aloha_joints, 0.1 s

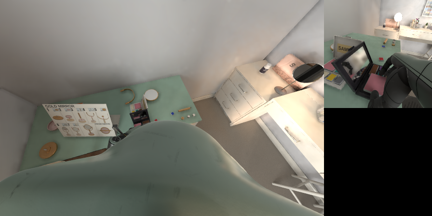R joints -74 -9 104 -47 -105 140, 343 244 35, 47 20 -86, 43 -90 3, 31, tips 22 22 132, 21 90 133, 8 54 75, -13 52 68. Torso joints 682. Base. Camera 94 9 884, 47 7 -88, 15 -99 0
[-1.285, -0.160, 1.816, -0.827, -1.825, 2.440, 0.27, 0.022, 0.022, 0.132, 0.021, 0.090, 0.133, 0.008, 0.054, 0.075, -0.013, 0.052, 0.068, 0.682, 0.000, 0.000, 0.000]

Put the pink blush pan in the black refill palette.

[-1.269, -0.140, 1.757, -0.855, -1.792, 2.437, 0.14, 0.022, 0.030, 0.130, 0.022, 0.084, 0.131, 0.008, 0.054, 0.075, -0.013, 0.052, 0.068, 0.682, 0.000, 0.000, 0.000]
